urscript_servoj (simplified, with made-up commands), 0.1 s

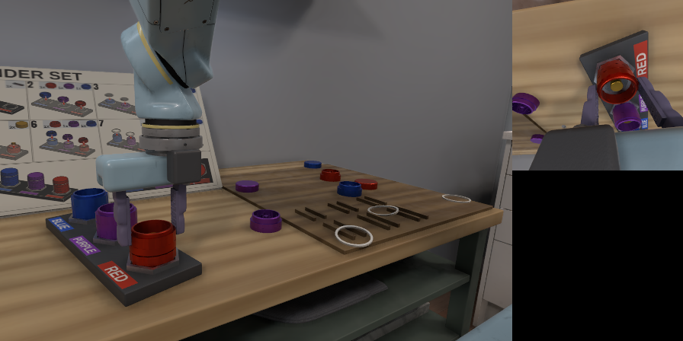R joints -80 60 -66 107 46 71 140, 444 316 56, 0 1 -100, -10 99 1, 51. Torso joints 504. Base. Camera 73 430 206, 83 -51 -21, -52 -85 2
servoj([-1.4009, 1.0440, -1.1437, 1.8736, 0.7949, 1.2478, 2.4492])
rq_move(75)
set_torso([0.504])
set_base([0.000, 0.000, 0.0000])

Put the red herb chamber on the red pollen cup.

servoj([-1.4014, 1.0665, -1.1551, 1.8706, 0.7936, 1.2565, 2.4988])
rq_move(107)
